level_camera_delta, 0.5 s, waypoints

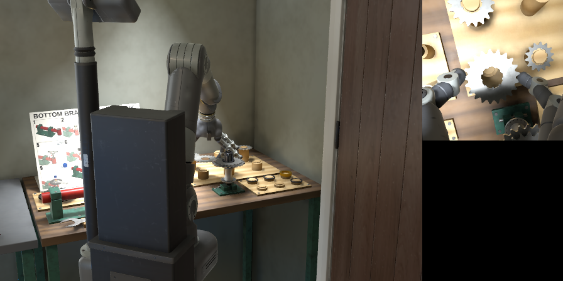R -24 593 1932, -3 94 35, 99 -3 17, 83, tips 0 -55 176, 30 123 159, 0 51 178, -30 123 159. Base. Camera 683, 0 26 96, 100 1 0

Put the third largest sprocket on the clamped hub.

R550408432498533499485t500510499i500502498m500486499r500502498 B500500500
